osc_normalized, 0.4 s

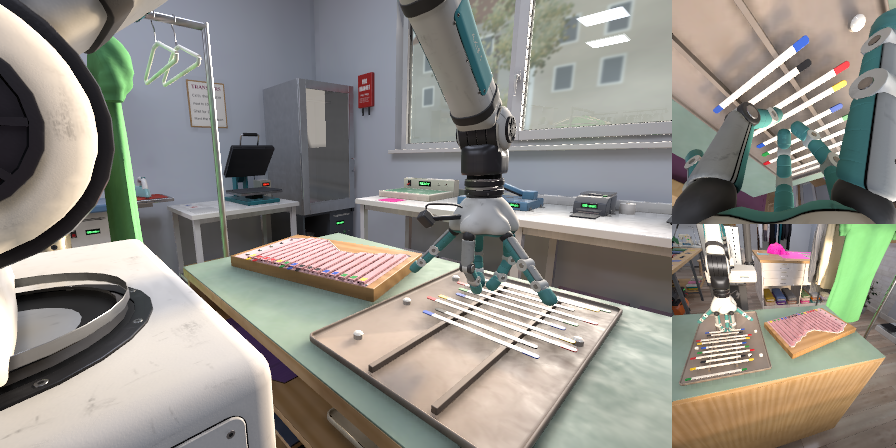R 632 20 76, 0 -5 -100, 100 1 0, 17, tips 0 -16 147, 112 -37 130, 10 14 146, -10 13 147, -113 -37 129. Base. Camera 100 -234 299, 62 75 -21, 77 -64 -2

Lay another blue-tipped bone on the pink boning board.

[-0.173, -0.050, -0.097, 0.000, 0.000, 0.000, 0.78, 0.000, 0.000, 0.000, 0.000, 0.000, 0.000, 0.000, 0.000, 0.000, 0.000, 0.000, 0.000, 0.000, 0.000, 0.000, 0.000, 0.000, 0.000]
